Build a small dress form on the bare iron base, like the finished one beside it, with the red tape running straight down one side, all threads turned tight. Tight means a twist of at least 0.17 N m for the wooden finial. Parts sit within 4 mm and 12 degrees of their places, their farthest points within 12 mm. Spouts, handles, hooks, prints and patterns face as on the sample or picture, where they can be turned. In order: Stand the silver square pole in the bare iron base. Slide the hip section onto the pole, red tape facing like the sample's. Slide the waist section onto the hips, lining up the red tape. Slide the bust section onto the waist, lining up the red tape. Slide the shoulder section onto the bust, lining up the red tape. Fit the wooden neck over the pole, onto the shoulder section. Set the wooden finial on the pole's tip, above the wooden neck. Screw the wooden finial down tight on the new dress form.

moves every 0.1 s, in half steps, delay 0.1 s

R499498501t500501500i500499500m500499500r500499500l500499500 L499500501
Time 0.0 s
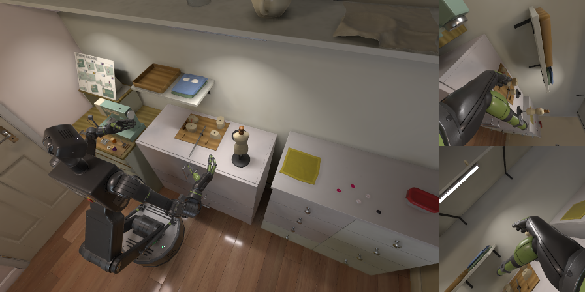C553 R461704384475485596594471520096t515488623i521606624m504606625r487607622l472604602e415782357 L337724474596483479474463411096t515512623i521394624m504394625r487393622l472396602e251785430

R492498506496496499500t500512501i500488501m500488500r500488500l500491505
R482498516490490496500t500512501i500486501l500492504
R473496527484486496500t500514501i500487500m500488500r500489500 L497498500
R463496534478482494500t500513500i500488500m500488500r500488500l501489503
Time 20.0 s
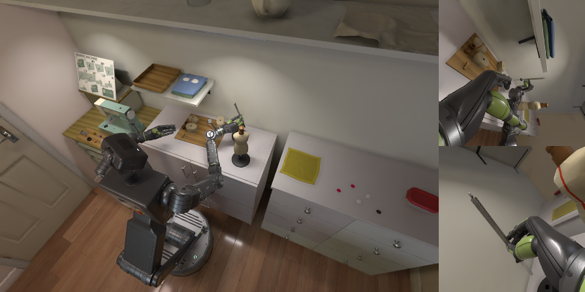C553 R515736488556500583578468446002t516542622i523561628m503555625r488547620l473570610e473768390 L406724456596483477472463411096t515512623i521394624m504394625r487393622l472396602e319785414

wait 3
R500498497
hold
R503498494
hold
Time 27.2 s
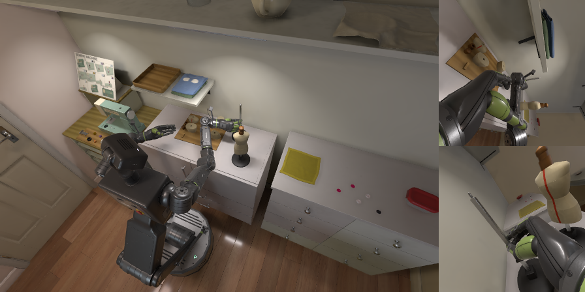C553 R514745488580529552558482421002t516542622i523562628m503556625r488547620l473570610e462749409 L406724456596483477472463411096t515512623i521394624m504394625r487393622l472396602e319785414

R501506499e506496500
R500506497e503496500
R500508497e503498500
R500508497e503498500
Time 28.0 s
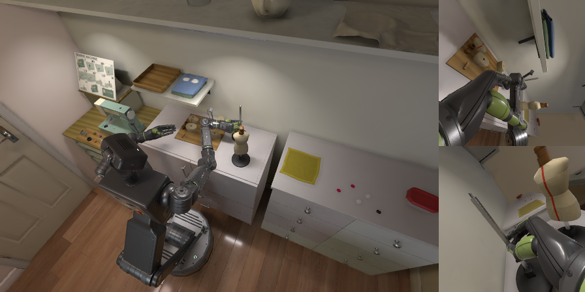C553 R514747488580529552559482421001t516543622i523562628m503556626r488547620l473570610e463749408 L406724456596483477472463411096t515512623i521394624m504394625r487393622l472396602e319785414

hold
hold
hold
Lr500504501
Li501500500m501500500r500524499l501512505
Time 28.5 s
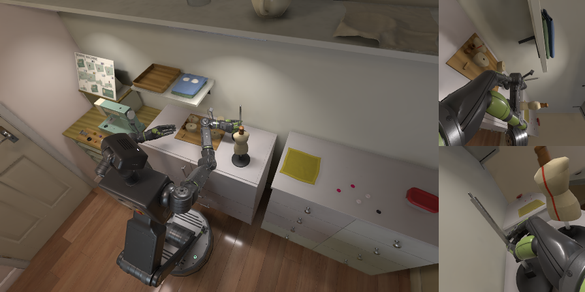C553 R514747488580530552559482421001t516543622i523562628m503556626r488547620l473570610e463749408 L406724456596483477472463411096t515512623i521394624m504394625r487393622l472396602e319785414

R500498497 Li502500500m502500500r501557481l505543504
Li502500500r502558455l507562480
Lr503536451l505548456
Lr501510469l503520459
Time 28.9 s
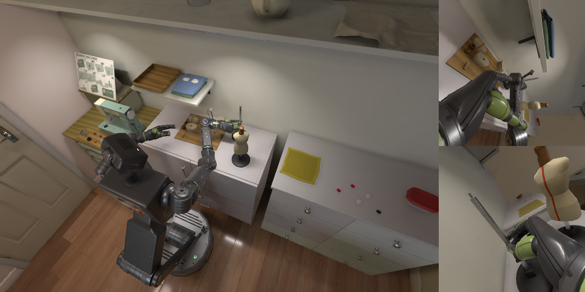C553 R514747488580529552559482421001t516543622i523562628m503556626r488547620l473570610e463749408 L406724456596483477472463411096t515512623i523395624m506394625r489457589l478453595e319785414

Lr501501490
Lr500500498l500499492
Rt500513495i499491498m501494497 L494500500501500501500t500492501i500508501m500508500r500500496
R500498497501500499500t500503499i500498499m500499499 L478506509503496508500t500489501m500511500
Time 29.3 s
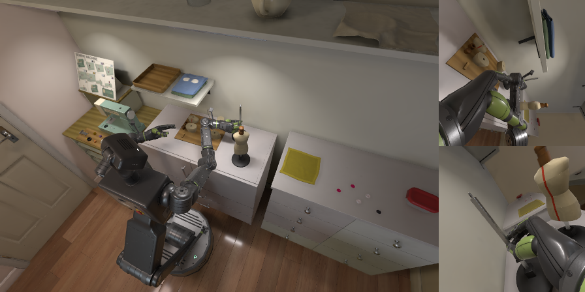C553 R514747488580529552559482421002t516543622i523562628m503556626r488547620l473570610e463749408 L406724456596483477472463411096t515512623i523395624m506394625r490460570l479461561e319785414

R500498497504498496500t500498500i500501500m500501500r500502500l500502500 L457512520503494514500t500492501i501507501m500505500l500500499
R500498497504498496500t500496500i500503499m500504500r500504500l500504500 L439518528505492518500
R497496494503498497500t500493500i500507499m500508500r500510500l500507500 L428522534507492522500t500489501i500506501m500506500r500499498l501500498
R488492486t499485501i499510498m500513500r500513501l500508500 L422526537507492525500t500498500i500499500m500501500r500499499l501500500
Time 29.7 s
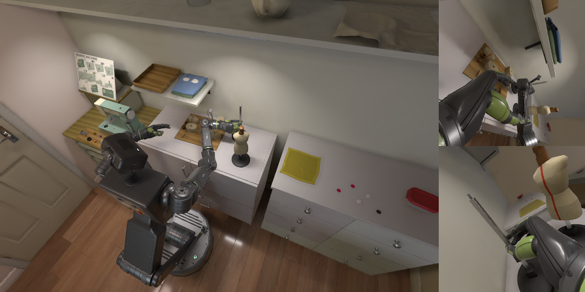C553 R514747488580526554559483421007t516539622i523565627m503559625r488550620l473573610e463750408 L395728462598495481481463409084t515502625i524404626m506402625r490460567l478461560e311782414

R481486477499500501500t499488502i498505499m500508500r500516501l500503500e514512488 L420528540507492525500t500488501i499505501m500506500r500499498l500500499
R475474471497496503500i498499499r500511501l500497500 L421528542505492524500t500505499i500499499m501500500r500500501l500500501
R475458469497490500500m501500500l500493500 L421528542504494525500r500500501
R480440468497484497500l500494500 L421526542503494527500t500507499m500498500e462474495
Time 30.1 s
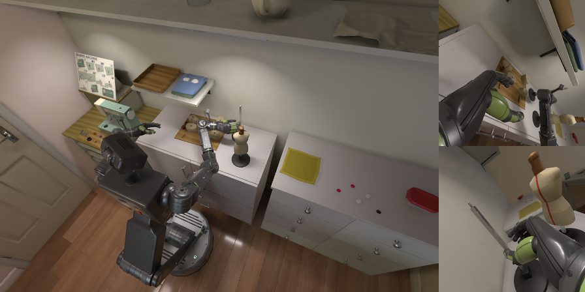C553 R509743483578528556561482423028t515526624i521570626m503568625r488567621l472576610e466753405 L378735471598514487493464407075t515496625i523407626m506407625r490460566l479461559e297776411

R487422472500478494500i500499500 L420526540503492527500
R495408482502474491500i500499500 L421528539501488528500
R501400487505474488500 L422528537498486528500
R508394488505474488500e548476487 L422524535498486528500
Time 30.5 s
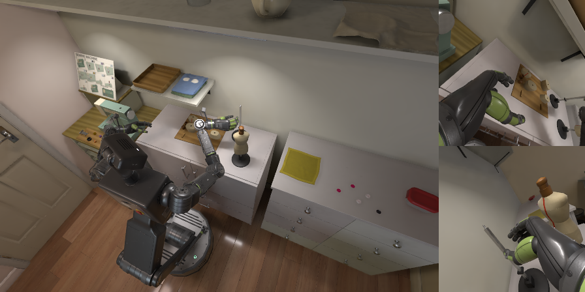C553 R506725479569524568572479434027t515526624i521568626m504568625r488568621l472571610e474755400 L360742481594533494507465407081t515501624i524405625m506405625r490459566l479461560e289770410

R515396487504474490500e550470486 L425522532498484528500
R522398479504472493500e550472481 L433520526496480529500
R527404471504472493500e551474474 L440516521494478527500
R533416455503474494500e554480462 L447512514493478523500
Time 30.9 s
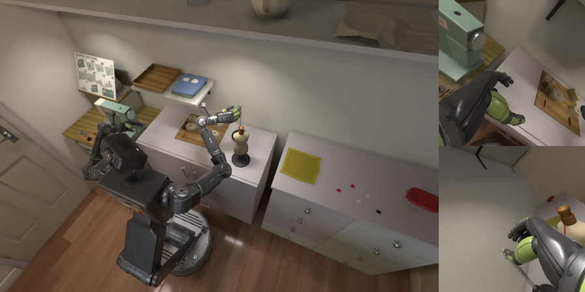C553 R509703477555517582583475449027t515526624i521568626m504568625r488568621l472571610e485750396 L344748488585552504526465410081t515501624i524405625m506405625r490459566l479461560e283764409

R540432439500476497500e556486451 L455510510494480519500
R543452423497476500500e558496437 L466508507494482516500
R543472412494478500500e556504424 L476504502495486512500
R543490403492482503500e551508414
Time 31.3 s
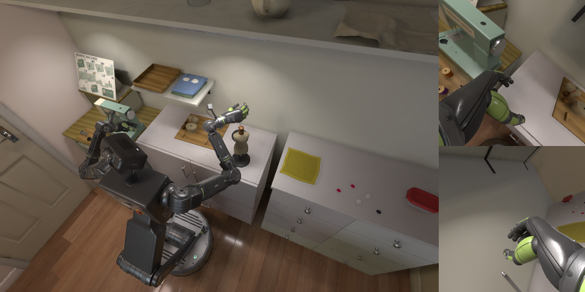C553 R516690464539517590590473466027t515526624i521568626m504568625r488568621l472571610e497746386 L334751491577563513543465417081t515501624i524405625m506405625r490459566l479461560e279759409

R540506401490484507500e547510407 L499498499500498503500
R537520401489486509500e540512401
R533530402488486510500e531514392
R527540405486486512500
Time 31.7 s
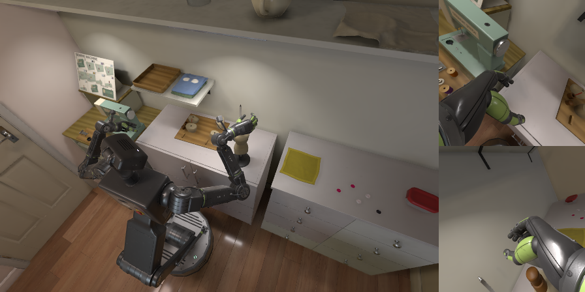C553 R524693443528525593595475479027t515526624i521568626m504568625r488568621l472571610e507749366 L334752491575564514545465418081t515501624i524405625m506405625r490459566l479461560e278758409

R524548408484486515500
R520554413482486516500
R516556417482486516500 L500498497
R515560419481486518500
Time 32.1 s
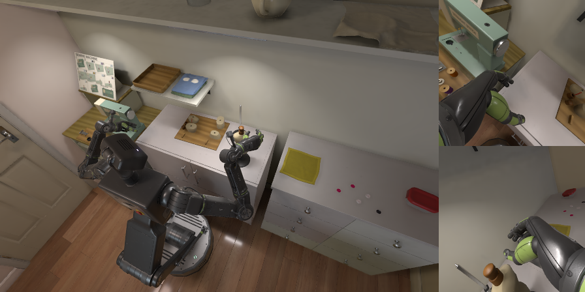C553 R528704424514538591598484492027t515526624i521568626m504568625r488568621l472571610e510753342 L334751491575564514545465418081t515501624i524405625m506405625r490459566l479461560e278758409

R515562419481484518500e470534426
R515560421481484515500
R515554427482486514500
R514544440484488512500
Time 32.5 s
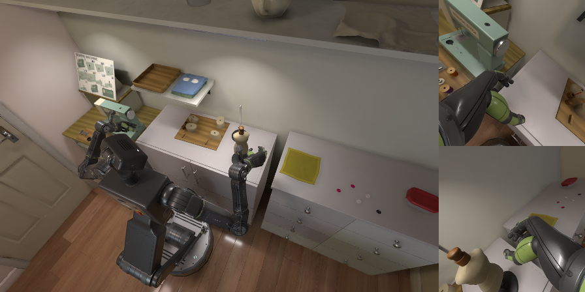C553 R531719405497553585600496506027t515526624i521568626m504568625r488568621l472571610e502762325 L334751490575564514545465418081t515501624i524405625m506405625r490459566l479461560e278758409

R511532456488490508500
R506516476
hold
hold
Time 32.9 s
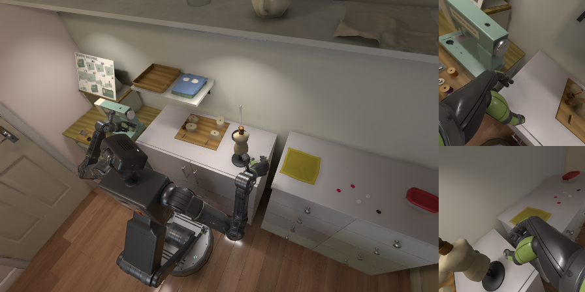C553 R532724398491557582599500511027t515526624i521568626m504568625r488568621l472571610e499765322 L334751490575564514545466418081t515501624i524405625m506405625r490459566l479461560e278758409

hold
R501498501499500501500
R500496500 L500498500
R500486500e500486500 L500488500e500488500
R500472500e499472499 L500472500e500472500
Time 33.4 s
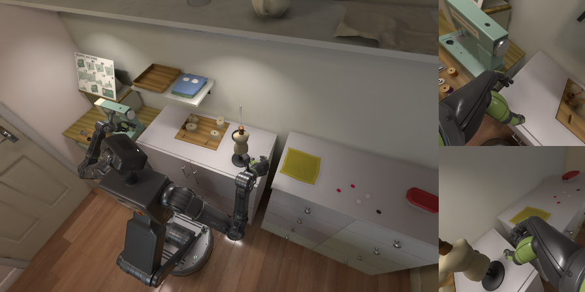C553 R532724398491557581599501511027t515526624i521568626m504568625r488568621l472571610e499764322 L334751490575564514545466418081t515501624i524405625m506405625r490459566l479461560e278758409

R501456501e501458499 L500456500e500460503
R499448501e507450501 L500448500e499452504
R499450501e504452501 L501448501e499452504
R500454500e500456500 L500454500e500456503
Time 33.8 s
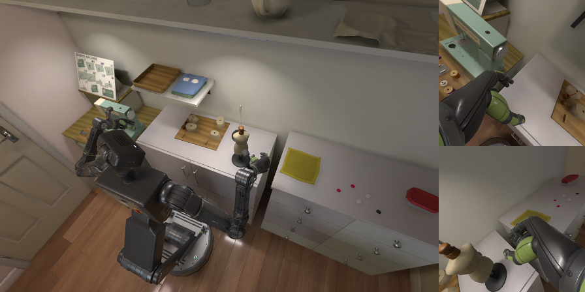C553 R532715398491557581599500511027t515526624i521568626m504568625r488568621l472571610e500756322 L334743490575564514545465418081t515501624i524405625m506405625r490459566l479461560e278750410

R500458500e500458500 L500458500e500458500
R500460500e497462500 L500460500e500460500
R500460500e497460500 L500458500e500460500
R500462500e496464499 L500462500e501462496
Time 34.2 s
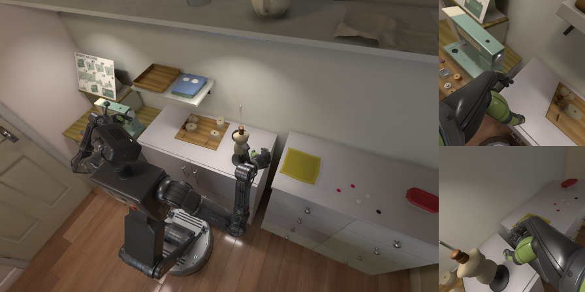C553 R532706399491557581599500511027t515526624i521568626m504568625r488568621l472571610e500747323 L334733490575564514545465418081t515501624i524405625m506405625r490459566l479461560e278741410

R500476500e490476499 L500476500e501472493
hold
hold
hold
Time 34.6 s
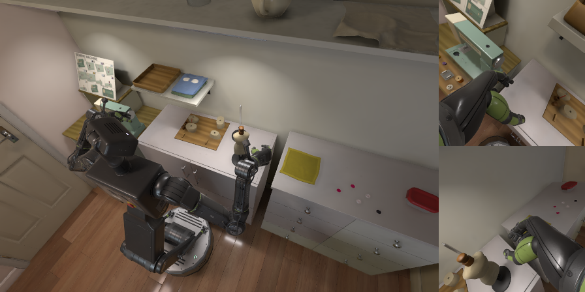C553 R532701399491557581599501511027t515526624i521568626m504568625r488568621l472571610e499741322 L334728491575564514545466418081t515501624i524405625m506405625r490459566l479461560e278735409

hold
R500496497
B500499499
B502493494
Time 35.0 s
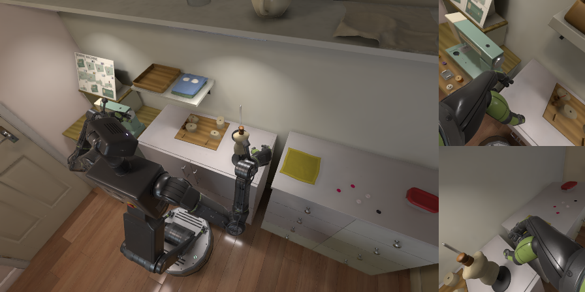C553 R532701399491557581599501511027t515526624i521568626m504568625r488568621l472571610e499741322 L334728491575564514545465418081t515501624i524405625m506405625r490459566l479461560e278735409

B504484486
B507473477
B509464470
B511456463
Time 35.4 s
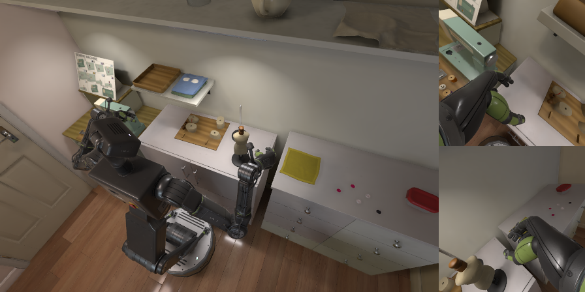C553 R539700392494558582600500507027t515526624i521568626m504568625r488568621l472571610e504741317 L344729492576564511542465416081t515501624i524405625m506405625r490459566l479461560e287735412

B511449457
B512444452
B513440448
B514437446
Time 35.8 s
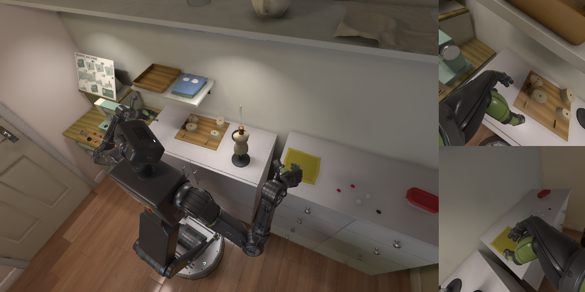C553 R569701363506557582600501492027t515526624i521568626m504568625r488568621l472571610e524741291 L390728490576564500529465411081t515501624i524405625m506405625r490459566l479461560e325735421

B514436445
B514436445
B513438447
B513441450
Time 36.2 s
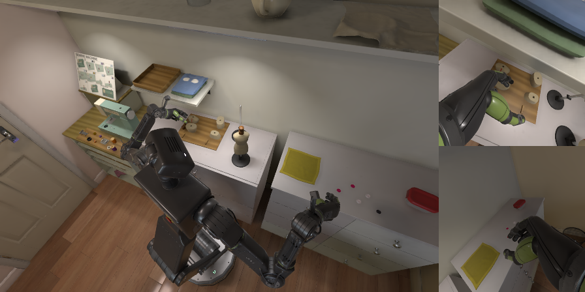C553 R592701331518558580598501478027t515526624i521568626m504568625r488568621l472571610e536741270 L434728483576564489516465408081t515501624i524405625m506405625r490459566l479461560e355735423

B512446453
B511452459
B509460466
B508468473
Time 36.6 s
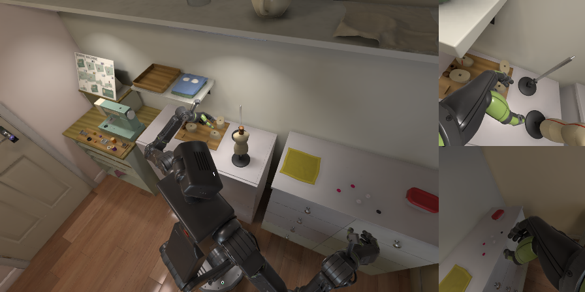C553 R611701296529557577594501465027t515526624i521568626m504568625r488568621l472571610e546741244 L476728468573565479503466406081t515501624i524405625m506405625r490459566l479461560e389735421

B506477480
B503487488
L494500503
hold
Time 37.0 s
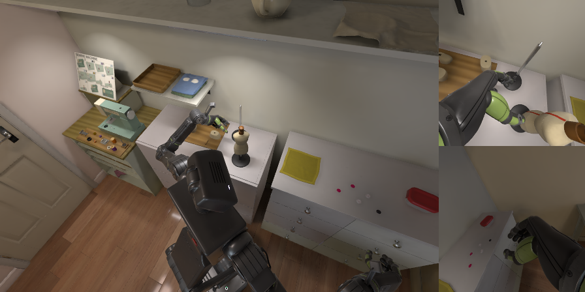C553 R618701280533557575591501459027t515526624i521568626m504568625r488568621l472571610e550741232 L494728460572565474497466406081t515501624i524405625m506405625r490459566l479461560e404735419

hold
hold
hold
hold
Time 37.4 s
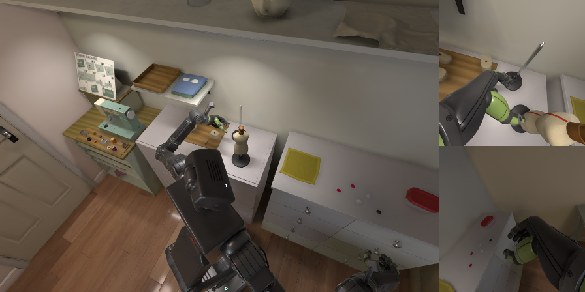C553 R616700281534557575591500459027t515526624i521568626m504568625r488568621l472571610e550741232 L492728461572564474497465406081t515501624i524405625m506405625r490459566l479461560e403735419

hold
hold
hold
L496500510499492504500
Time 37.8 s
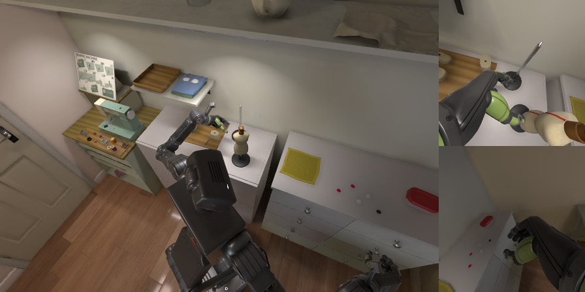C553 R617701280534557575591501459027t515526624i521568626m504568625r488568621l472571610e550741232 L493728461572564474497466406081t515501624i524405625m506405625r490459566l479461560e404735419

L494502519498484509500
L493504526496478510500
L491504530495474512500
L489506533491470513500
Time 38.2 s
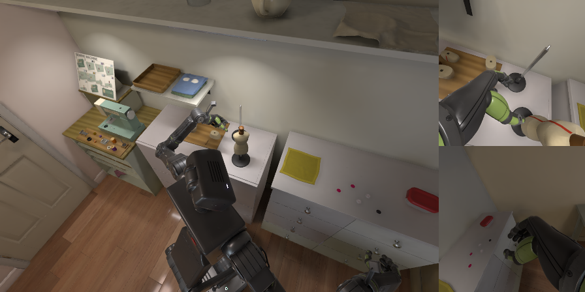C553 R617701280534557575591501459027t515526624i521568626m504568625r488568621l472571610e550741232 L492729464571567480508464407081t515501624i524405625m506405625r490459566l479461560e404732421

L489506536491468513500
L490506537491468513500
L490508540491468513500
L496512543492468512500
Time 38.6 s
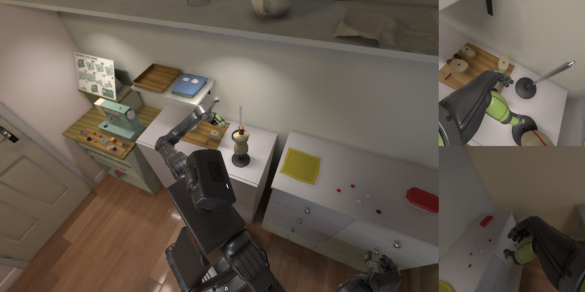C553 R617701280534557575591500459027t515526624i521568626m504568625r488568621l472571610e550741232 L490731473568573491532459415081t515501624i524405625m506405625r490459566l479461560e405724427

L501516547493466510500
L502518551496466510500
L502522551499466510500
L501528550502466510500
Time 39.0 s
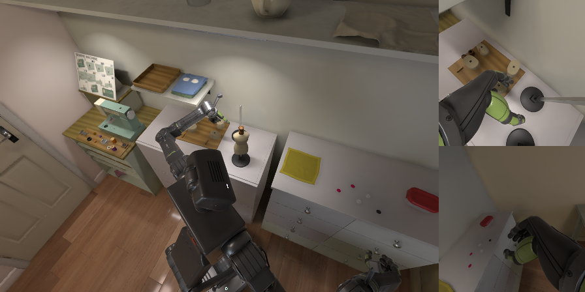C553 R617701280534557575591500459027t515526624i521568626m504568625r488568621l472571610e550741232 L489735483562578503555458428081t515501624i524405625m506405625r490459566l479461560e408714434

L499534545503466508500
L495538541505466510500
L490538537505468513500
L486538533506468514500
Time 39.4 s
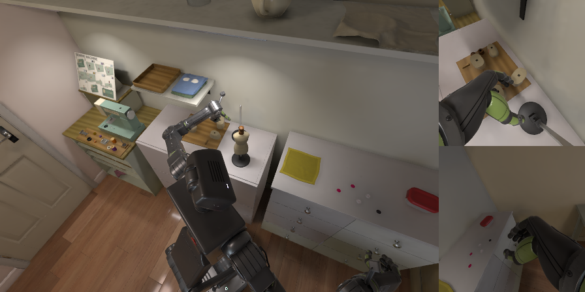C553 R617701280534557575591500459027t515526624i521568626m504568625r488568621l472571610e550741232 L489742495554582519575464444081t515501624i524405625m506405625r490459566l479461560e417717437

L484542532509468514500
L484544529506468514500
L484544529506468514500
L487546529505468515500
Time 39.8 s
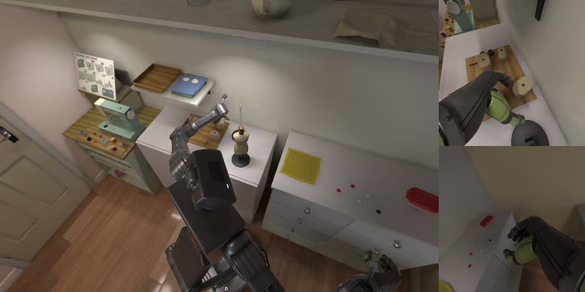C553 R617701280534557575591500459027t515526624i521568626m504568625r488568621l472571610e550741232 L485752503539586533589474462081t515501624i524405625m506405625r490459566l479461560e426723438

L490546526503470514500
L494538522503474511500
L497528519503480508500
L496514510
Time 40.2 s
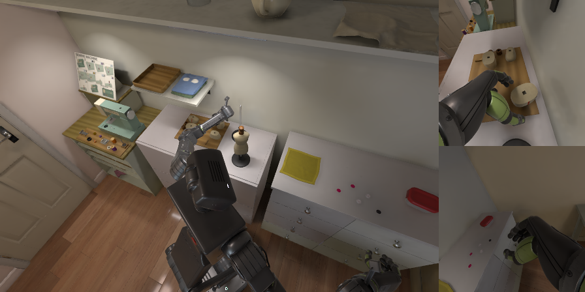C553 R617701280534557575591501459027t515526624i521568626m504568625r488568621l472571610e550741232 L482762509522588542597484483081t515501624i524405625m506405625r490459566l479461560e437727438

hold
L496498499500500500500
L499498499
hold
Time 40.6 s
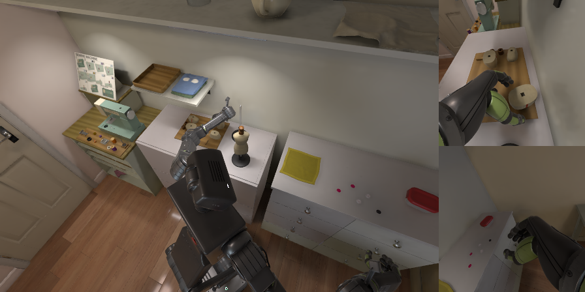C553 R617701280534557575591500459027t515526624i521568626m504568625r488568621l472571610e550741232 L482764511518588544598486487081t515501624i524405625m506405625r490459566l479461560e440727438

L499500499
L494506500500498500500
L489512503
L489520506500498500500
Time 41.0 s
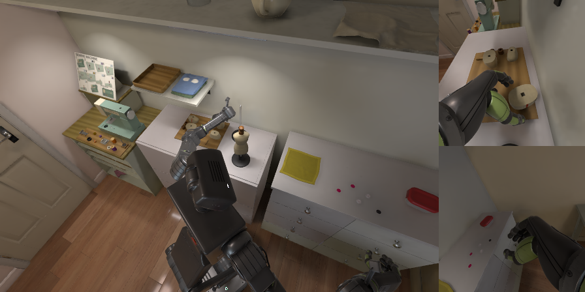C553 R617701280534557575591501459027t515526624i521568626m504568625r488568621l472571610e550741232 L482765511518588544598486487081t515501624i524405625m506405625r490459566l479461560e440728438

L490524507
L496526510
L500524511
L505520510
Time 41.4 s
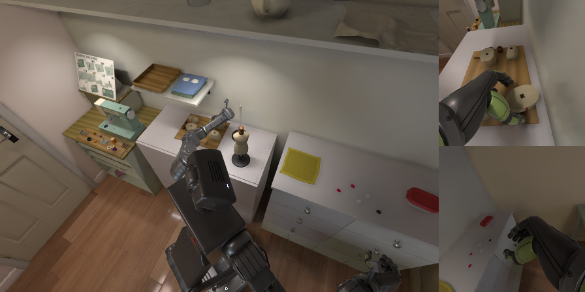C553 R617701280534557575591501459027t515526624i521568626m504568625r488568621l472571610e550741232 L480770513517588544598486488081t515501624i524405625m506405625r490459566l479461560e441729437

L502516507e510496504
L500508503e506496503
hold
hold
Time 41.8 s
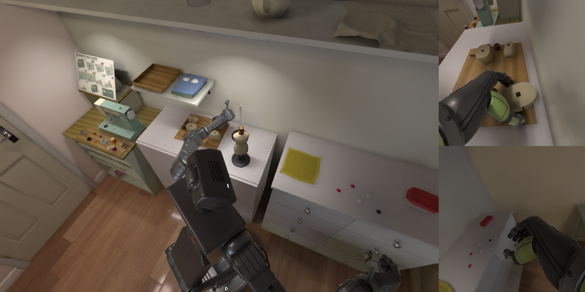C553 R617701280534557575591501459027t515526624i521568626m504568625r488568621l472571610e550741232 L481774515517588544598486488081t515501624i524405625m506405625r490459566l479461560e443729437

hold
hold
hold
L497496497
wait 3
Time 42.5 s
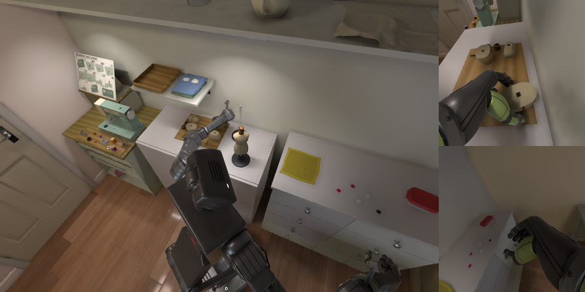C553 R617701280534557575591501459027t515526624i521568626m504568625r488568621l472571610e550741232 L481774514518588544598486488081t515501624i524405625m506405625r490459566l479461560e443729437

Lt500494500i500506500m500505500
hold
Lt500495500i500506500m500505500
Lt500495500i500506500m500505500
Lt500495500i500506500m500505500
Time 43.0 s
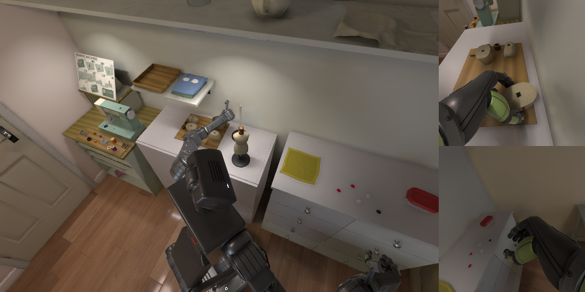C553 R617701280534557575591501459027t515526624i521568626m504568625r488568621l472571610e550741232 L481774514518588544598486488070t515496624i524411625m506410625r490459566l479461560e443729437

Lt500495500i500506500m500505500
Lt500495500i500505500m500505500
Lt500495500i500505500m500505500
Lt500496500i500501500m500505500
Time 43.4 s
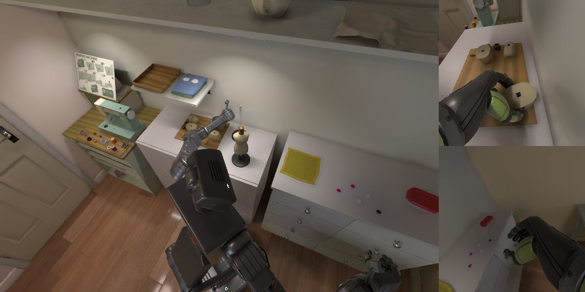C553 R617701280534557575591501459027t515526624i521568626m504568625r488568621l472571610e550741232 L481774514518588544598486488058t515490624i524418625m506416625r490459566l479461560e443729437

Lt500501500m500505500
Lt500499500i500501500m500501500
Lt500490500i500505500m500503499r500500498l500500499
Lt501480498i499509499m500507498r500500497l501500497
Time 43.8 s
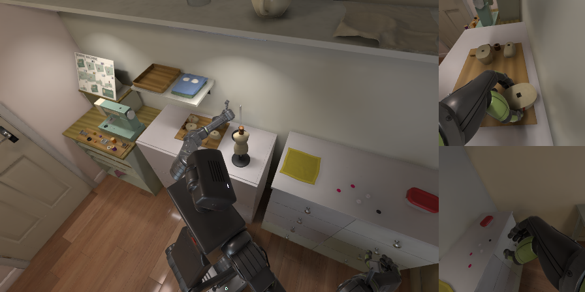C553 R617701280534557575591501459027t515526624i521568626m504568625r488568621l472571610e550741232 L481774514518588544598486488056t515490624i524419625m506420626r490459566l479461560e443729437

Lt501476497i499511499m500510498r500500497
L499490499t501478497m500510498r500500497l501499497
L499480499t502477496i499513498m500511497r500500497l501500497
L500468500499502499500r500500497l500500498
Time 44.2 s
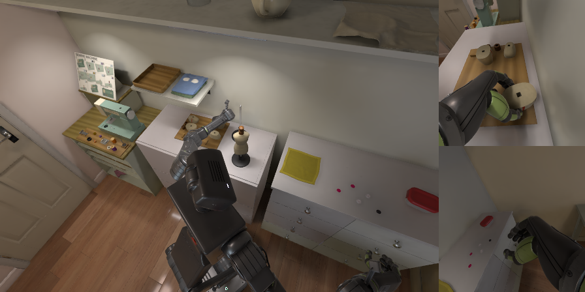C553 R617701280534557575591501459027t515526624i521568626m504568625r488568621l472571610e550741232 L481773514518588544598486488052t515487625i524420625m506420625r490460563l479461556e443729437

L500458497499508499500r500500497l500500498
L501448496499516499500
L503446494497524500500m500511498r500499497l500499498
L504442493496530499500
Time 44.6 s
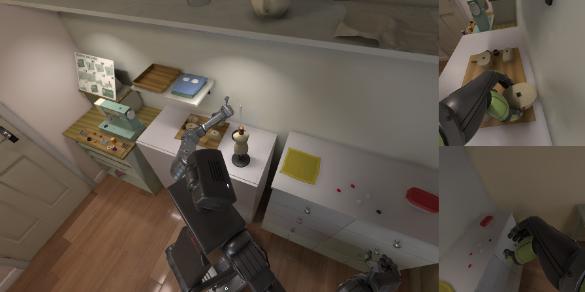C553 R617701280534557575591501459027t515526624i521568626m504568625r488568621l472571610e550741232 L481764514522589541597485480052t515487625i524420625m506421625r490460559l479460554e440726438

L505440491496534499500
L505440491494534500500r500499498l500499499
L507440490494536500500
L508436488494536500500e473468508
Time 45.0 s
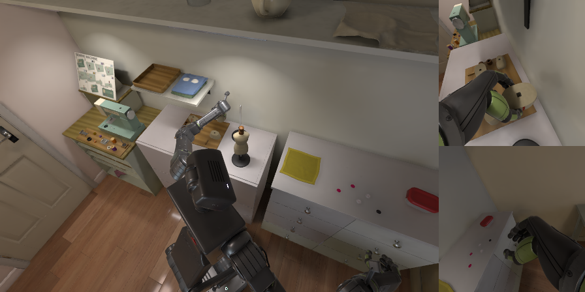C553 R617701280534557575591500459027t515526624i521568626m504568625r488568621l472571610e550741232 L483751512531590531589484458052t515487624i524420625m506421625r490458557l478459552e433721440

L508436488493536502500i499512499r499499499l500499499e475466507
L509436487493536502500
L511436488494534500500
L512436487496534502500
